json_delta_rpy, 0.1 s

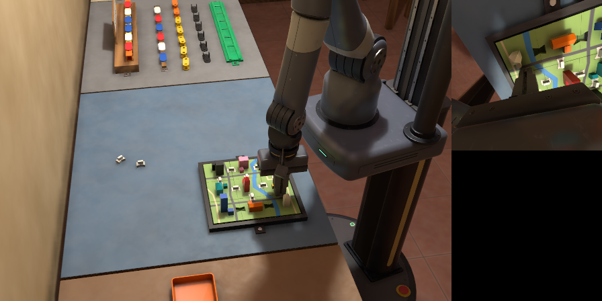R 308 120 880, 0 1 -100, 98 -22 0, 5. Base. Camera 753 916 1768, -27 -71 -64, -93 36 -1

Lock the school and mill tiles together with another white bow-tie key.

{"arm": {"grip": 0.13}}
